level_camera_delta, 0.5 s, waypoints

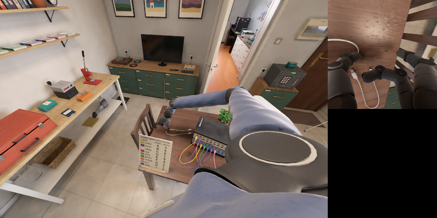R -35 945 716, -30 95 9, -93 -32 17, 58, tips 0 -71 174, 15 46 178, -15 -25 119. Base. Camera 1739, 0 69 72, 100 0 0

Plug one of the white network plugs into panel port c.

R461501505498538502499t500502500i500500501 B500500500
